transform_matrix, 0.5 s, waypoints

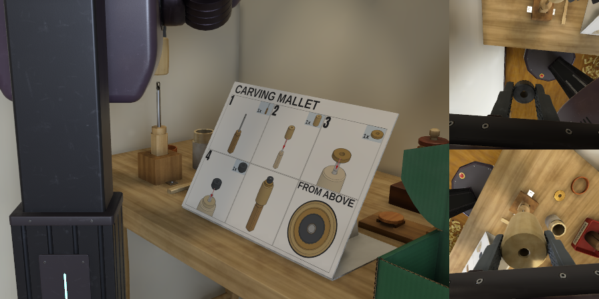R 368 -111 325, 1 1 -100, 97 -23 0, 58. L 304 60 422, 0 0 -100, -78 -62 0, 30. Base. Camera -1010 -226 470, 96 -3 -27, -3 -100 1
right matrix: 0.229 0.973 0.005 0.368 0.973 -0.229 0.012 -0.111 0.013 0.002 -1.000 0.325; gripper: 0.058
left matrix: 0.624 -0.781 -0.002 0.304 -0.781 -0.624 0.003 0.060 -0.004 0.000 -1.000 0.422; gripper: 0.030
base: 0.000 0.000 0.000

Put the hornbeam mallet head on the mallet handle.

right matrix: 0.236 0.972 0.005 0.366 0.972 -0.236 0.004 -0.112 0.005 0.004 -1.000 0.312; gripper: 0.045
left matrix: 0.624 -0.781 -0.003 0.305 -0.781 -0.624 0.003 0.061 -0.004 0.000 -1.000 0.422; gripper: 0.020
